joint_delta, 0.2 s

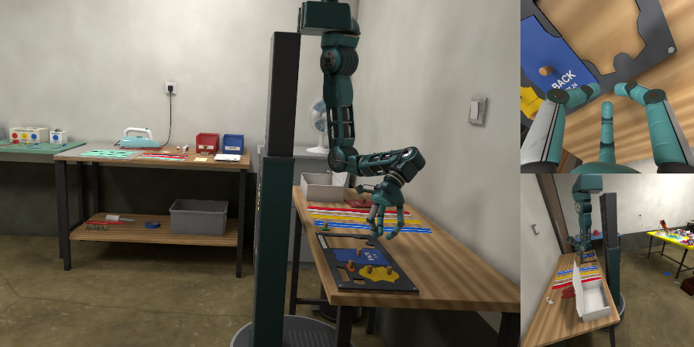R joints 53 4 102 -46 -111 -91, 195 -292 62, -6 -4 -100, 92 38 -7, 25, tips 0 -21 153, 18 10 152, -18 10 153. Torso joints 751. Base. Camera -240 -1463 475, 4 98 -20, 100 -3 5

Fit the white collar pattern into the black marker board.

R389451558508498475501i500500500m500500500
